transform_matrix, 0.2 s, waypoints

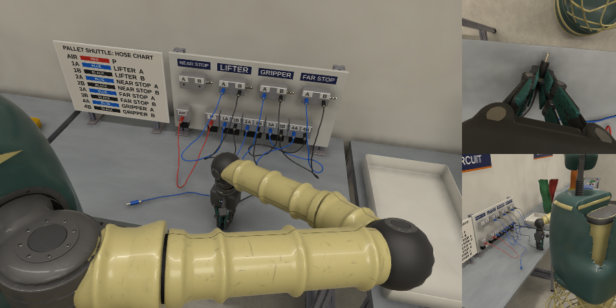R 556 -158 804, 1 1 -100, -23 97 0, 12. Base. Camera 3 -553 1665, 63 43 -65, 59 -81 3
matrix: -0.973 -0.230 0.009 0.556 -0.230 0.973 0.005 -0.158 -0.010 0.003 -1.000 0.804; gripper: 0.012
base: 0.000 0.000 0.000

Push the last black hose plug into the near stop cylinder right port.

matrix: -0.980 -0.200 0.009 0.557 -0.200 0.980 0.005 -0.156 -0.010 0.004 -1.000 0.831; gripper: 0.000
